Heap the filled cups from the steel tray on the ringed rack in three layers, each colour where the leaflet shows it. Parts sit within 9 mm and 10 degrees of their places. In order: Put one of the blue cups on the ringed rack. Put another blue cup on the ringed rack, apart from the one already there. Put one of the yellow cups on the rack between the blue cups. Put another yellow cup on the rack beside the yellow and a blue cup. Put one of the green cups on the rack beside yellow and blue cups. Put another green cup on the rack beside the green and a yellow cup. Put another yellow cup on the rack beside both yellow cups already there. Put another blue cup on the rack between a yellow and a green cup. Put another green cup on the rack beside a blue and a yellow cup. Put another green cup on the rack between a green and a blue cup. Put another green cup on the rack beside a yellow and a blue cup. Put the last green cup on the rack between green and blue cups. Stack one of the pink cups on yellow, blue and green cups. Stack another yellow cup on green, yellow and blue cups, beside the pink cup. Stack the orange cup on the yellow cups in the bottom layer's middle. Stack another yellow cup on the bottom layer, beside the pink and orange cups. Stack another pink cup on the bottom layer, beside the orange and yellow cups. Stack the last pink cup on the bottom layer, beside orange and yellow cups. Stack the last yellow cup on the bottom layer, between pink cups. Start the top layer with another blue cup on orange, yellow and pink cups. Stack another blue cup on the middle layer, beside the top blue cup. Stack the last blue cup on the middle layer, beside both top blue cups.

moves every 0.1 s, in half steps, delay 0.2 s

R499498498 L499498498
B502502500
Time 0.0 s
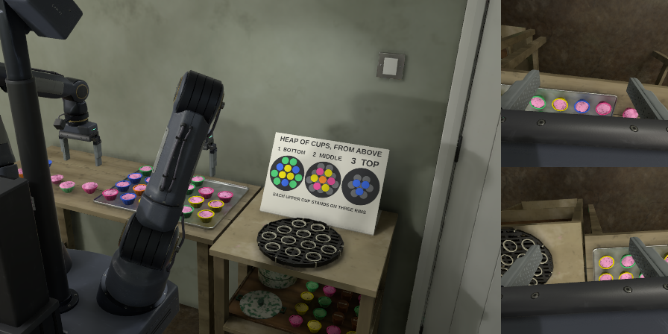C523 R460643579500600500406500535110e472565504 L369650609500600500406500535110e330564546

B508507501
R500500500 B517513502
B526520503
B533527503
B539532504
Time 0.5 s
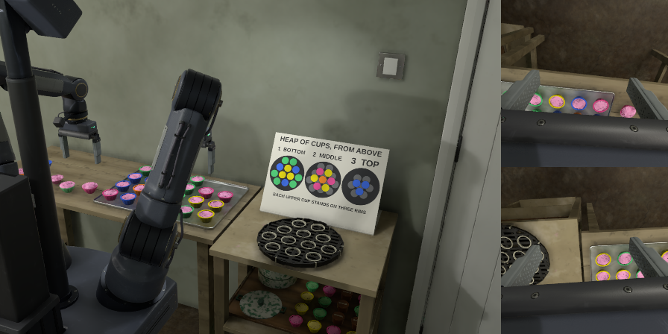C523 R457642587500600500406500535110e470565513 L366649616500600500406500535110e327564554

B545537505
B549540506
B551542506
B553543506
B553543505
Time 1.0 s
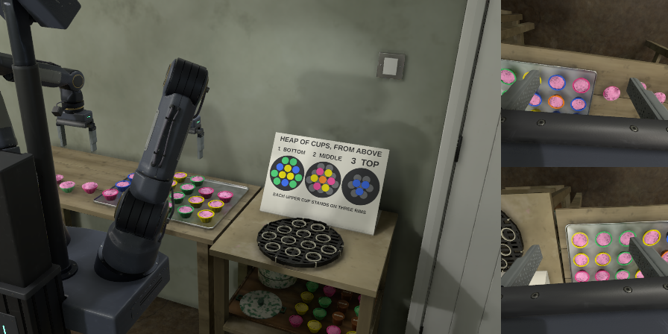C523 R447643614500600500406500533110e462565536 L355650642500600500406500533110e319564576

B552542505
B549540505
B544536505
L502498495 B539532504
B533526504
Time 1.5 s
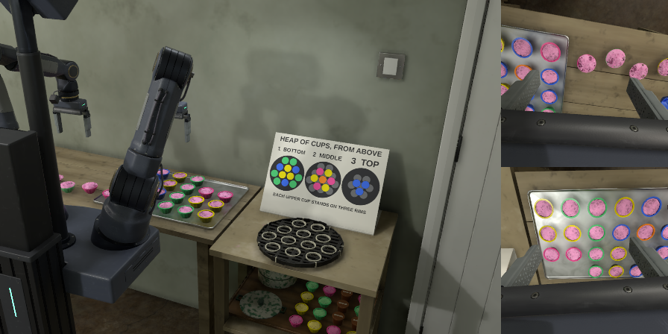C523 R432643651500600500405500531110e447565576 L340650677500600499405500531110e303564612

B525520503
B516513502
B507506501
hold
hold
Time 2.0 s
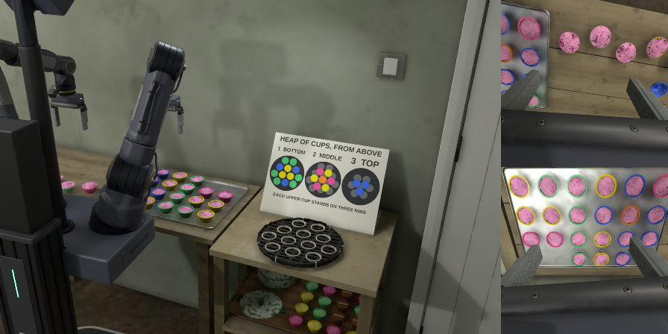C523 R425643666500600500405500530110e442565590 L333650691500600499405500530110e298564625

hold
hold
E494501
E474506
E444512
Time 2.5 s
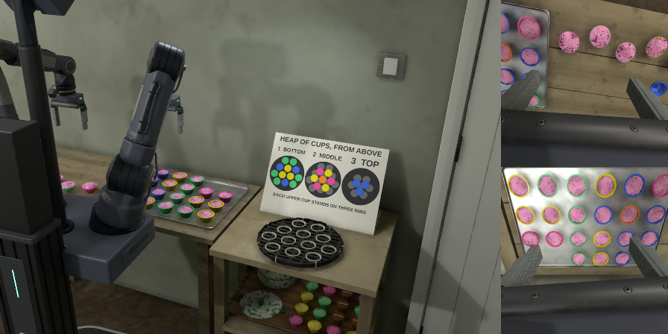C523 R426643665500600500405500530110e442565591 L333650690500600500405500530110e298564626

E420517
L501498497 E416517
E435513
hold
hold
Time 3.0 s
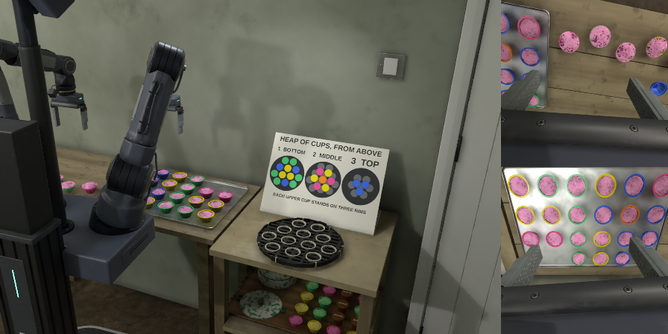C523 R426643665500600500405500530110e442565591 L333650690500600500405500530110e298564626

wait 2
R500498497
hold
R500498497500500500462
R497510500
R495526503
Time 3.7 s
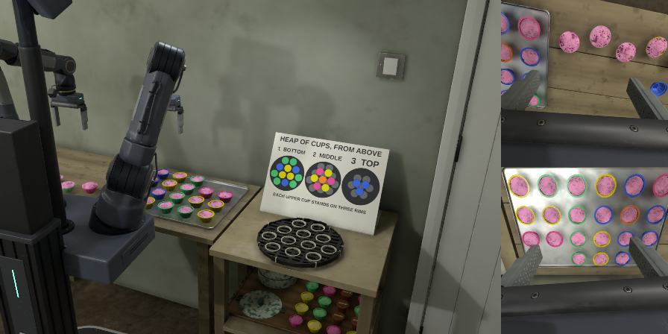C523 R426642665500600500405500530110e442565591 L334650690500600500405500530110e298564626

R491546508503500500500
R487564512506500500500
R483582517507502498500
R481594518508502497500
R477604520511502496500
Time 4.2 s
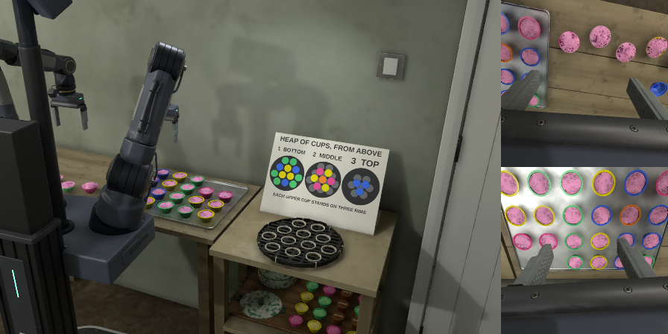C523 R423657668501600503405500531072e441566598 L334650690500600500405500530110e298564626

R477604520512502495500
R479604521511502496500
R479606521513502498500
R481600518511502496500
R484586515508502497500
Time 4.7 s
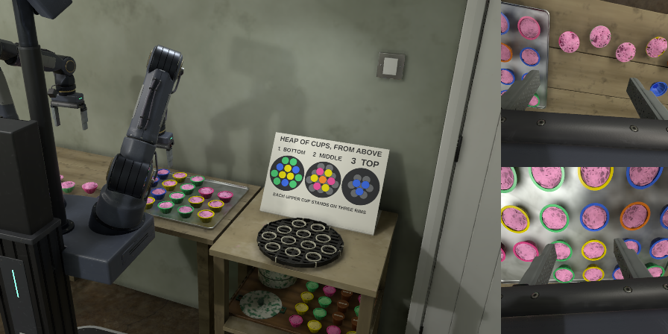C523 R418682674504599511405500532072e438571611 L333650690500600500405500530110e298564626

R489568509
R493552505506500500500
R496530502
hold
R500500500500500500500
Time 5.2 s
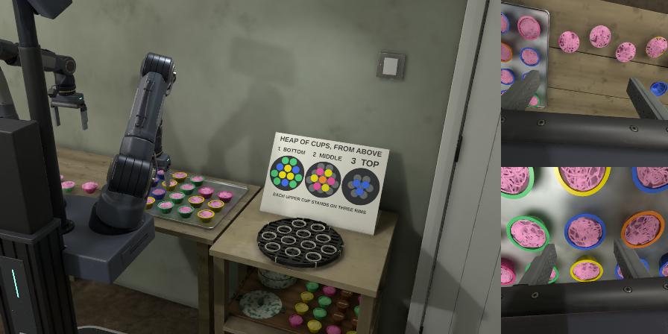C523 R414702677506598516406500533072e428580627 L333650690500600500405500530110e298564626

hold
hold
R501512498
R503532500
R503542500
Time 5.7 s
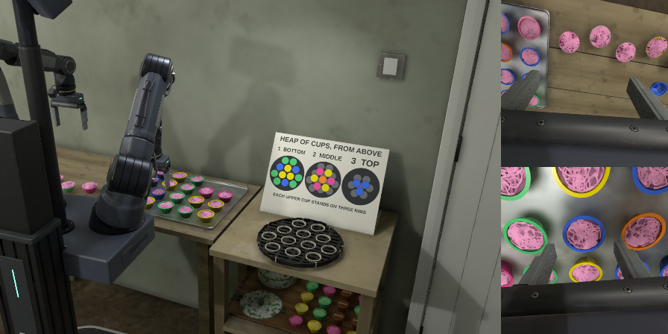C523 R414703677506598516406500533072e428580627 L333650690500600500405500530110e298564626

R501536498
R500520497
R500508497
hold
R500498500500500500484
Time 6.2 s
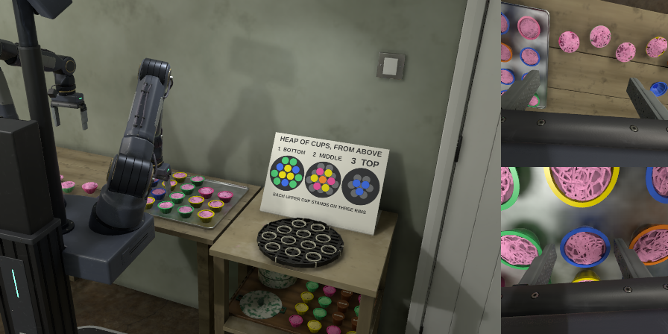C523 R415711678506598516406500533072e425585633 L333650690500600500405500530110e298564626

hold
hold
hold
hold
hold
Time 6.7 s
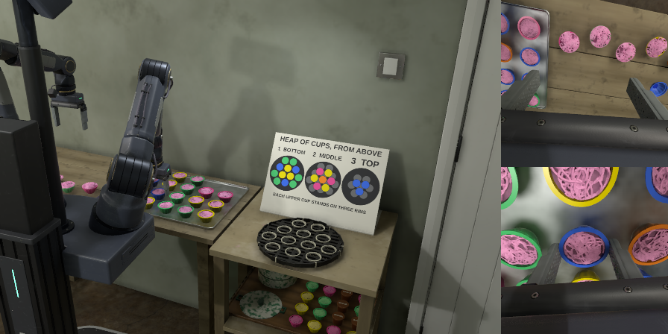C523 R414711678506599516406500533059e425585633 L333650690500600500405500530110e298564626

R500500497500500500497
hold
hold
R501500496
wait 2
R500496497
R498482499
R501466498
R512446492500502500500
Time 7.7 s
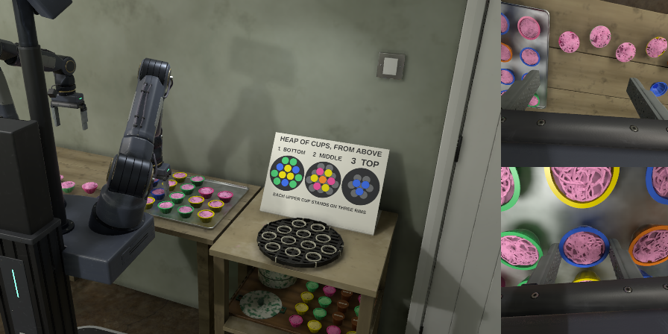C523 R414710677506599516406500533059e426584632 L333650690500600500405500530110e298564626

R529436482502506501500
R555440471502508501500
R579454458500510500500
R594470450498512499500e560478438
R600484446500512500500e557486444
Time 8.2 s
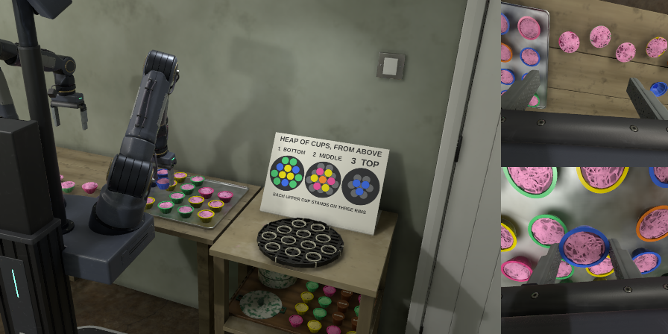C523 R423697673506598517407499537059e433576622 L333650690500600500405500530110e298564626

R599492448500514500500e548490449
R599494448500516500500
R597496447500516500500
R600494446500518500500
R600494446498518499500
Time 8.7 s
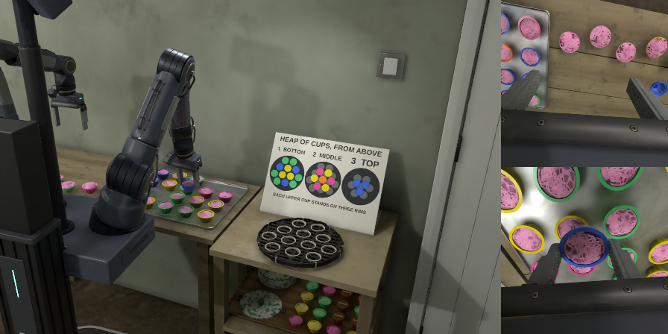C523 R449693660508598515413499549059e446572606 L334650690500600500405500530110e298564626

R600494446498518499500
R601496448500520500500
R600496446500520500500
R599494448501518498500
R599494448501518498500
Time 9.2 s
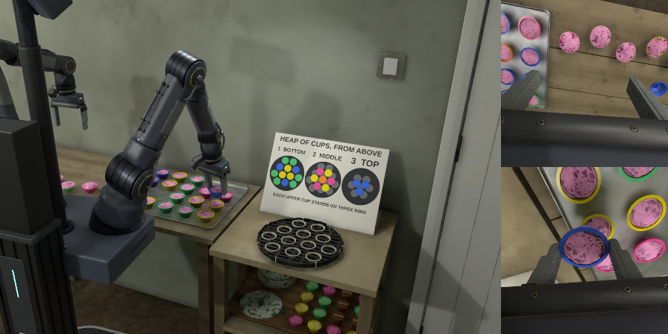C523 R478692644511599513423499564059e456572592 L334650690500600500405500530110e298564626

R599494448498518499500
R597496447498516499500
R600496446500516500500
R597496447500514500500
R599496448500512500500
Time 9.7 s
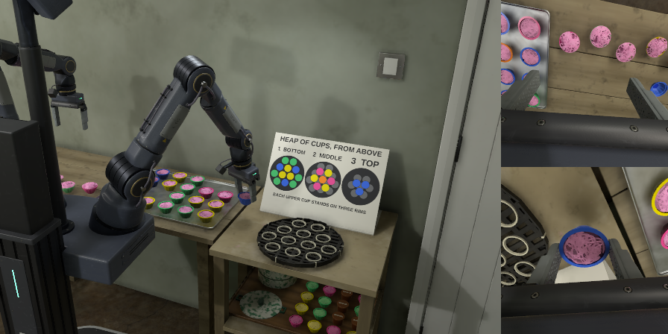C523 R505691631513599511434500575059e463574585 L334650690500600500405500530110e298564626

R597500447500512500500
R586506453500510497500
R571512461500508497500
R551518472
R531520482
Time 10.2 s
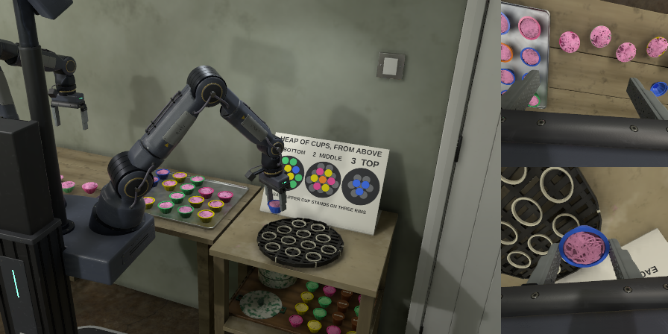C523 R529693618514599510442500582059e472581583 L334650690500600500405500530110e298564626

R514512491
R504502495500502500500
hold
R497498500
hold
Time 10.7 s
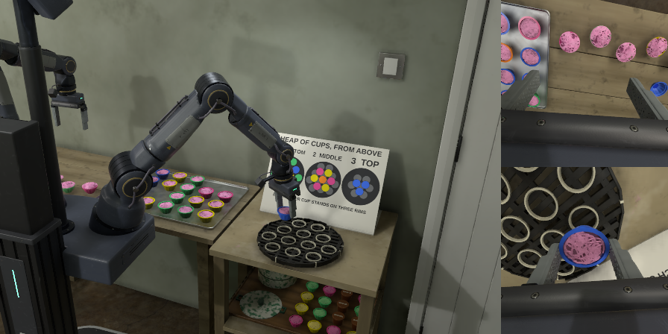C523 R533696616514599510443500582059e475584583 L334650690500600500405500530110e298564626

hold
R497496500
hold
R496496499
hold
hold
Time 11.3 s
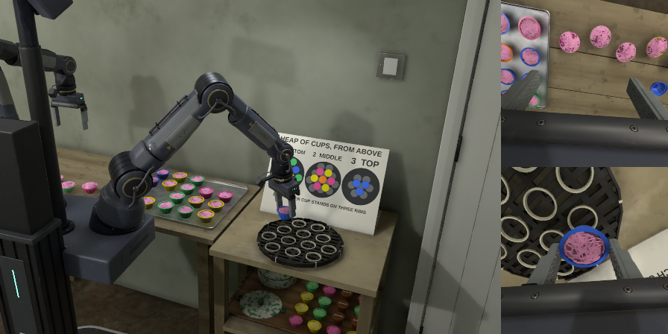C523 R533695616514599510443500582059e475584583 L334650690500600500405500530110e298564626

hold
R500530497
R500560494
R498560496
R498538496
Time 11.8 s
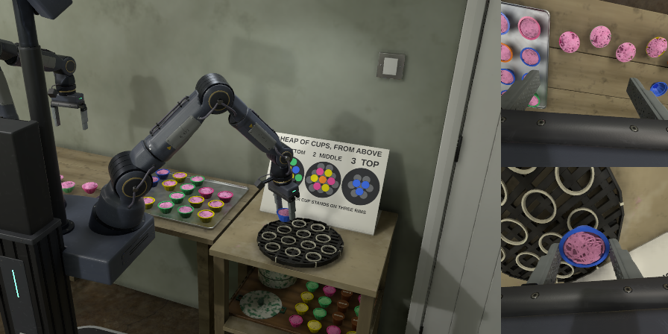C523 R533702616514599510443500582059e477587584 L334650690500600500405500530110e298564626

R497520497
R498510499501500498511
hold
hold
hold
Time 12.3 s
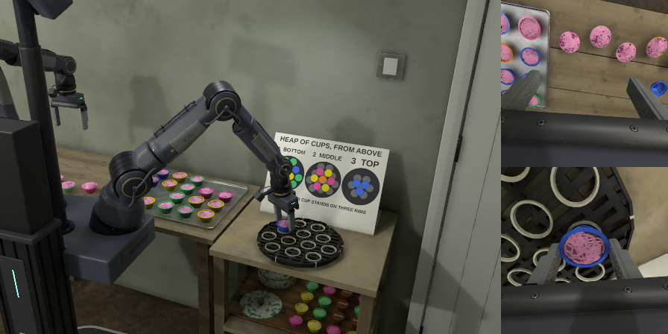C523 R533708616514598510443500582059e480590585 L334650690500600500405500530110e298564626

hold
hold
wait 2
R498482499
R494464500500500500506
R481446507500498500500
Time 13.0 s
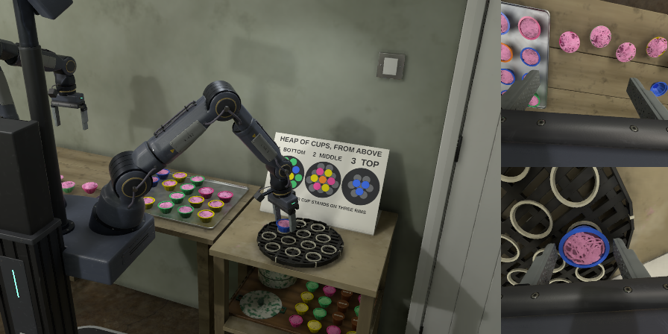C523 R533708616514598510443500582070e480590585 L334650690500600500405500530110e298564626

R464442517500494500500e466460487
R437452530500490500500
R411468542500486500500
R396486550500484500500
R396494550500482500500
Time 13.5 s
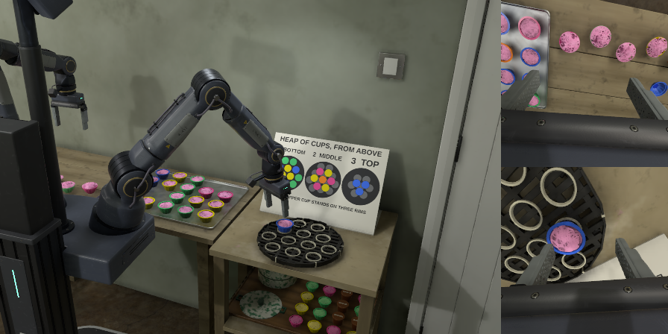C523 R523696620514598511439500579076e473582583 L334650690500600500405500530110e298564626

R396498550500480500500
R396498550500480500500
R394500551500478500500
R398500549500476500500
R396500550502474501500
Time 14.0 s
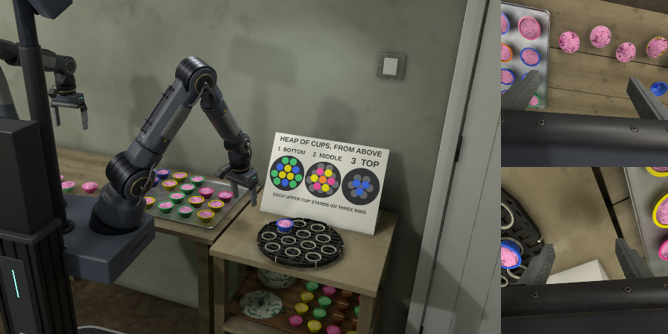C523 R493695635512598513425500566076e461574589 L334650690500600500405500530110e298564626

R394500551500472503500
R394500551499472502500
R398500549500472500500
R394500548500472500500
R396500550500472500500
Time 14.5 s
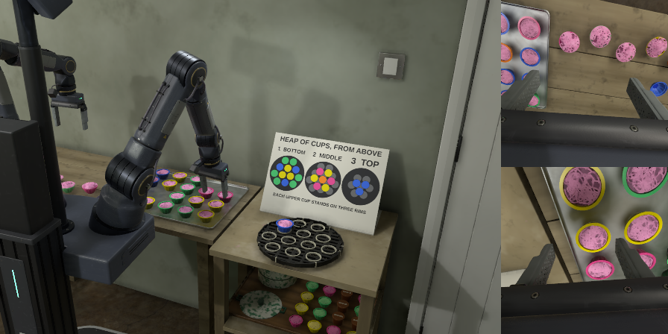C523 R465695649508598515411500545076e453572598 L334650690500600500405500530110e298564626

R396500550500472500500e473506543
R396500550502472501500
R398500549502472501500
R396500550500472500500
R396500550500472500500
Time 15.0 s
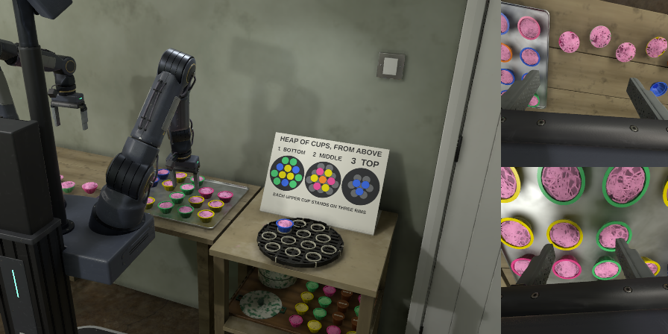C523 R440695661504598517403500523076e447573607 L334650690500600500405500530110e298564626

R397500548502474501500
R397500548502476501500
R397500548500476500500
R397500548500478500500
R396500550502478501500
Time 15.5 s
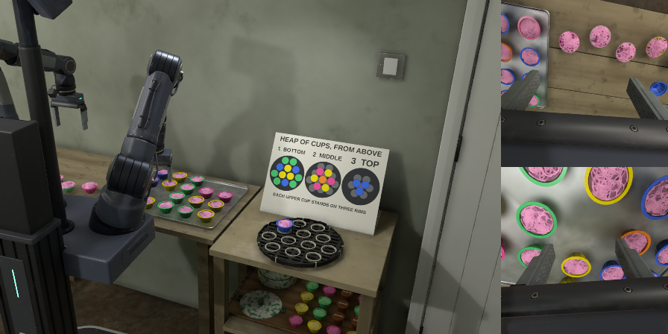C523 R410696676500599517400501497076e433577622 L334650690500600500405500530110e298564626

R398504549502482501500
R401508546500484500500
R411512542500486500500
R427516535502490501500
R446522525502492501500
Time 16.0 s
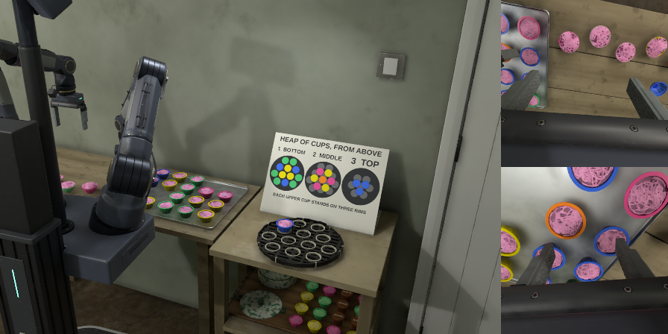C523 R384698689497599517402501481076e420585634 L333650690500600500405500530110e298564626

R470524513
R486516507
hold
R503500497
hold
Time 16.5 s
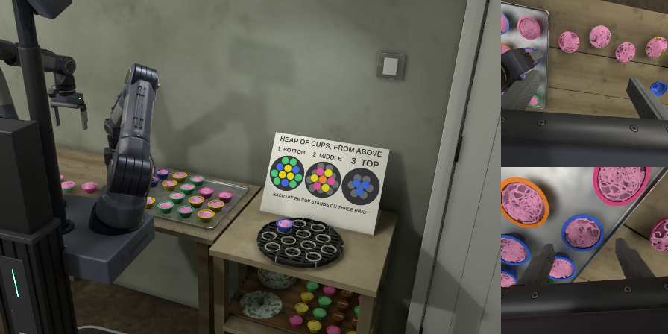C523 R375702693496599517403500477076e414591639 L333650690500600500405500530110e298564626

R503502497
R504520498
R505540497
R504542498
R501530498
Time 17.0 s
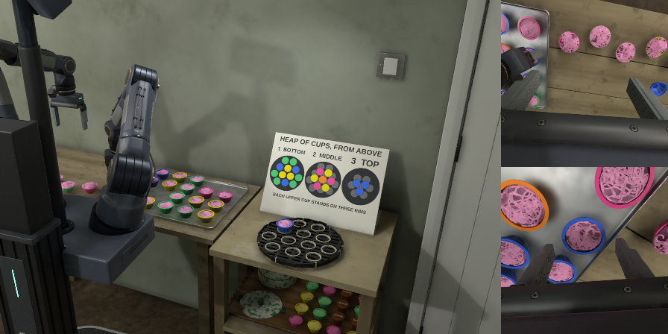C523 R376707693496598517403500477076e413593641 L333650690500600500405500530110e298564626

R501514498
R501504496500498500500e509506505
hold
R501498498500500500480
hold
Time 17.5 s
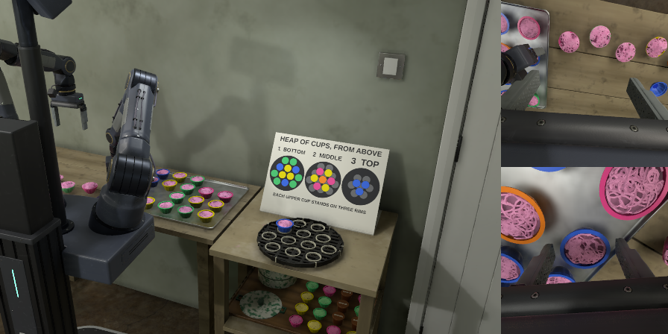C523 R376711693496598517403500477076e413595643 L333650690500600500405500530110e298564626

hold
hold
hold
hold
hold
hold
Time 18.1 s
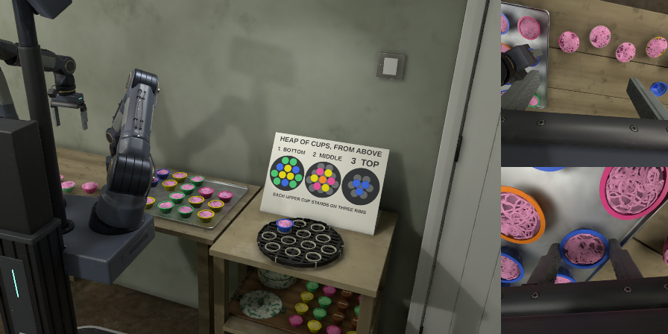C523 R376711693496599517403500477059e413596643 L333650690500600500405500530110e298564626

hold
hold
R503498497
R504498495
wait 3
R499482502
R499462502
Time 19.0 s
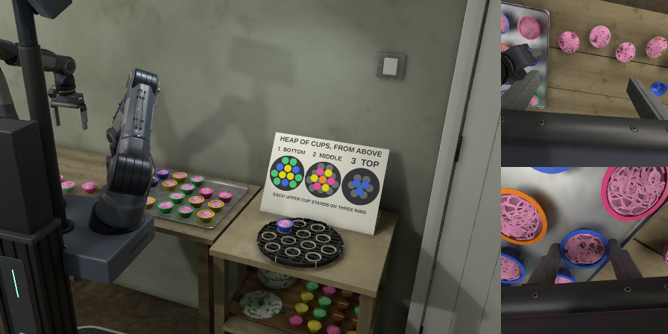C523 R377711693496599517403500477059e413595642 L333650690500600500405500530110e298564626

R511442494500504500500
R531436482500508500500
R559442469502510501500
R585456457500514500500
R597474449500516500500
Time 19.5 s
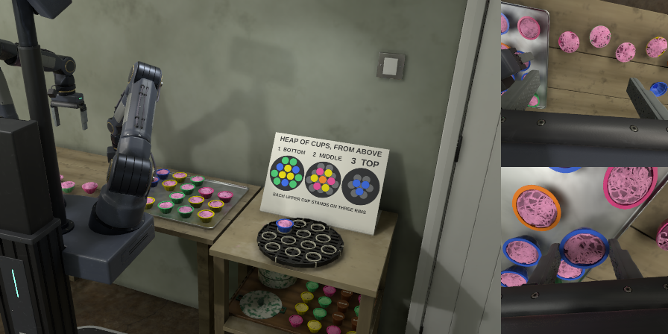C523 R381699691497598517402500480059e417589638 L333650690500600500405500530110e298564626

R601486448500518500500
R601494445500520500500
R602496443498522499500
R600498444498522499500
R601498442500524500500
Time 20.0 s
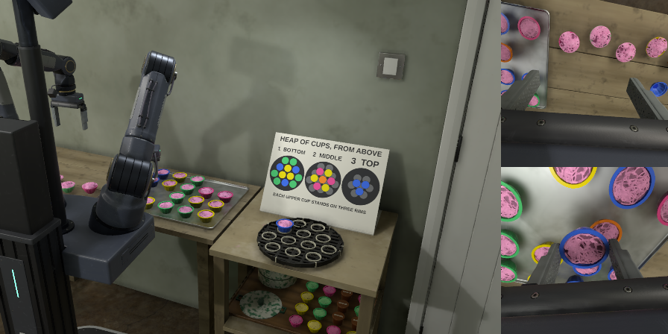C523 R406694678499598518400500496059e431578624 L333650690500600500405500530110e298564626

R601498439500524500500
R599498441500526500500
R598498439500528500500
R595498440498526499500
R596498438498528499500
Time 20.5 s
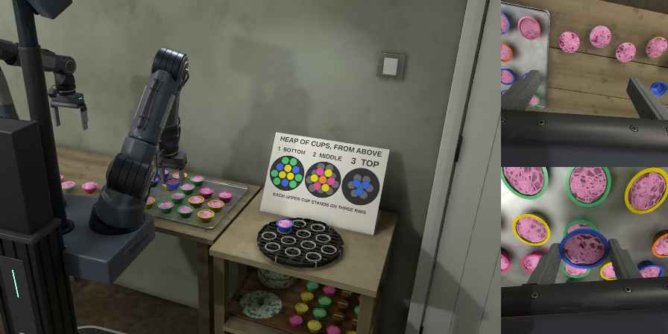C523 R435694661503598518402499522059e443571608 L334650690500600500405500530110e298564626

R594498438500528500500
R593498436500528500500
R595498434500530500500
R592498434498530499500
R593498433498528499500
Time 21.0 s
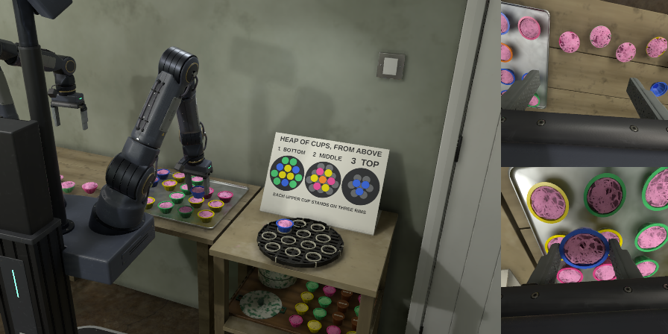C523 R461694645508598516411499546059e451569594 L334650690500600500405500530110e298564626

R592498431500528500500
R589498432500528500500
R592498429500528500500
R592496429500528497500
R590498427498526499500
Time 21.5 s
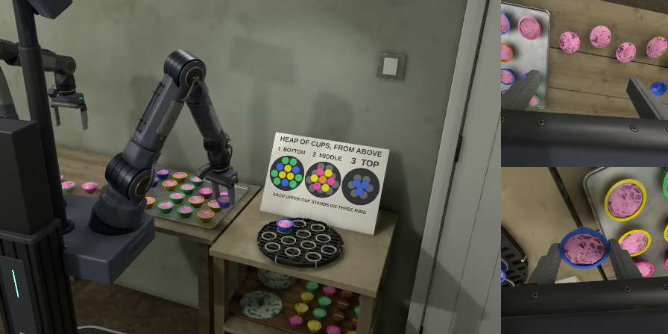C523 R485693627511599513426499567059e456570584 L334650690500600500405500530110e298564626

R587498427500524500500
R584498428500524500500
R587496425498524499500
R584498425498520499500
R586500423501520498500
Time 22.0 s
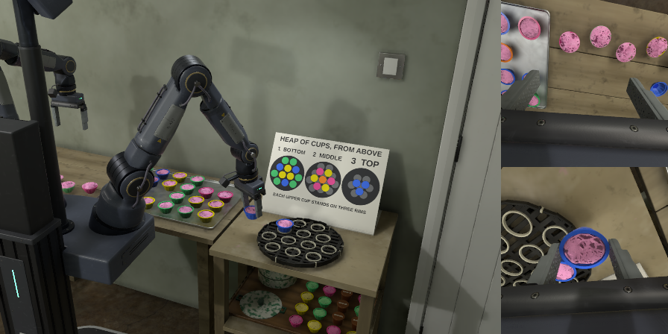C523 R507693610513599510442500581059e460572578 L334650690500600500405500530110e298564626

R581502425501518498500
R579502425500516500500e535526478
R572508430498512499500
R560514441498510499500
R542518457500508500500
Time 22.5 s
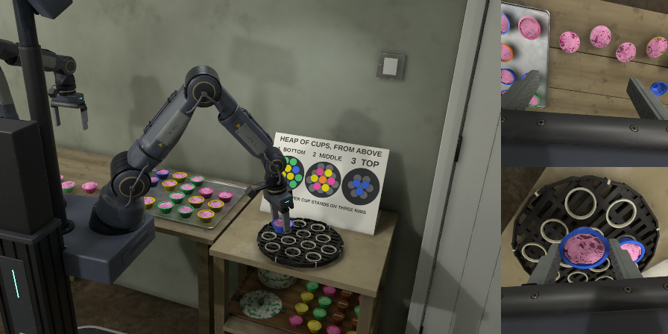C523 R531694588515599508457500590059e470579572 L334650690500600500405500530110e298564626

R524520473
R509514487500502497500
hold
hold
R498496499500500500500
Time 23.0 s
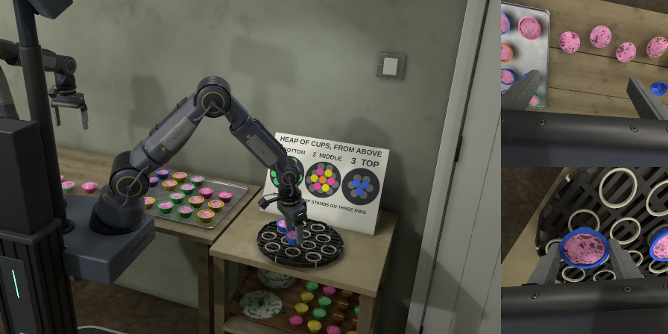C523 R537699582516598507460500592059e475583571 L334650690500600500405500530110e298564626

hold
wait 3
R497498500
R496498499
hold
hold
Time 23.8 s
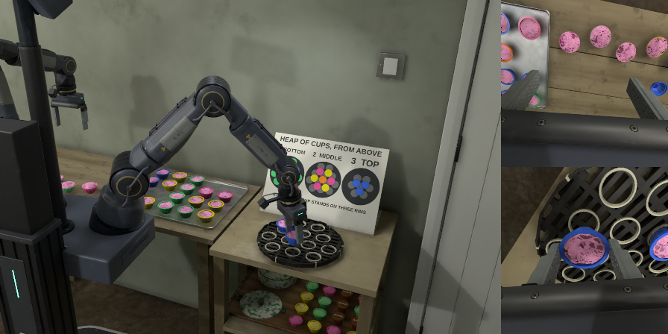C523 R537699582516598507460500592059e475583571 L334650690500600500405500530110e298564626

hold
R496518499
R496538499
R497542497
R500530497
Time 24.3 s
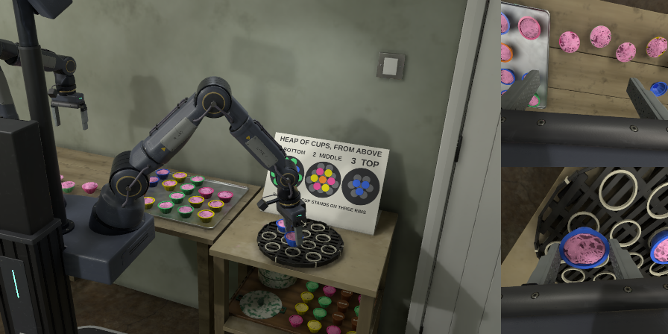C523 R537703582516599507460500592059e477585572 L334650690500600500405500530110e298564626

R498518499
R498510499500500500511
hold
hold
hold
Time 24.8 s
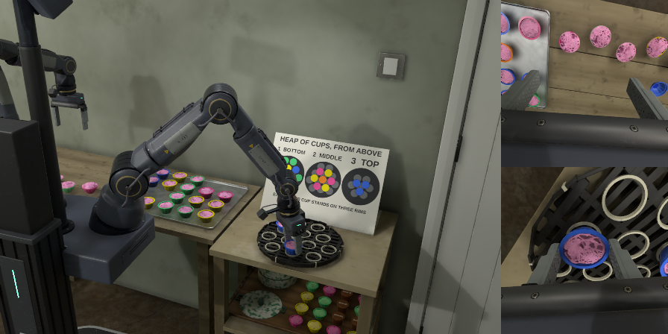C523 R537708582516599507460500592059e480588572 L334650690500600500405500530110e298564626

hold
hold
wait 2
R497482500
R496464502500500500505
R488448511500496500500
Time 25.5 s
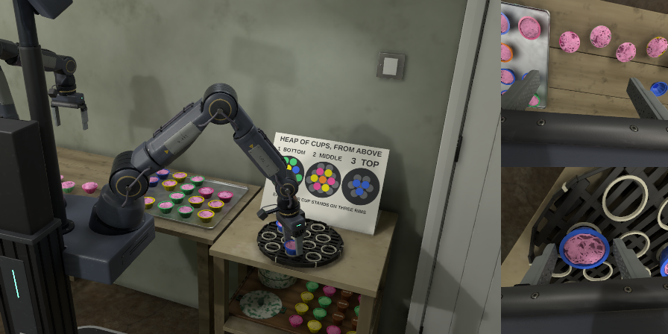C523 R537707582515599507460500592070e479588572 L334650690500600500405500530110e298564626

R476444527500494500500
R457452553500488500500
R438470571499484502500
R429482581499480502500
R426492579500478500500
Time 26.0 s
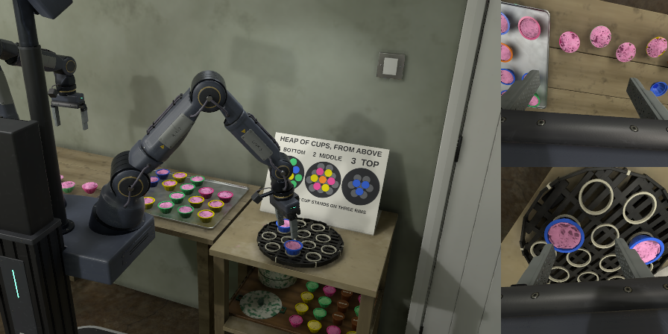C523 R528695592515599508453500588075e470578574 L334650690500600500405500530110e298564626

R420498579502474501500
R419500578500472503500
R420498573499472502500
R414498574499470502500
R414500568499468502500
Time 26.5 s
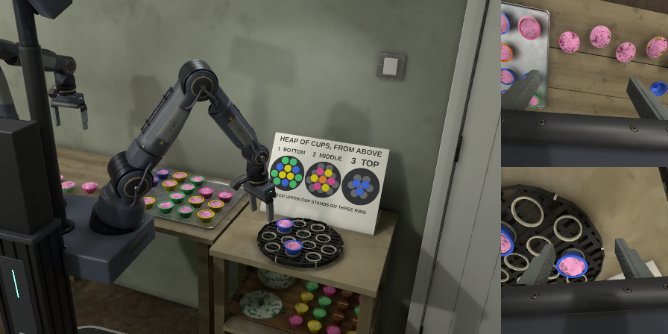C523 R508695613512599510434500575075e463574580 L334650690500600500405500530110e298564626

R412500564499466502500
R408500563499464502500
R406500559499466502500
R403500556499466502500
R404500555499464502500
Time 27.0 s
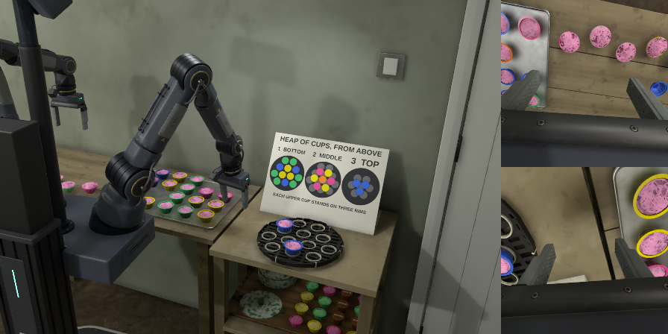C523 R484695631508599511414501551075e459572586 L334650690500600500405500530110e298564626

R403500551499464502500
R400500548497466503500
R398500544499466502500e485502535
R396500540499468502500
R395500536499468502500
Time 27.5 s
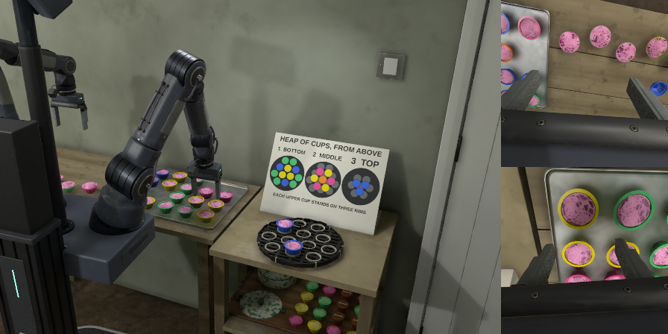C523 R458695644503599511402501521075e454571596 L334650690500600500405500530110e298564626

R395500536499470502500
R393502531499472502500
R394502527500474500500
R394504524500476500500
R397508521499480502500
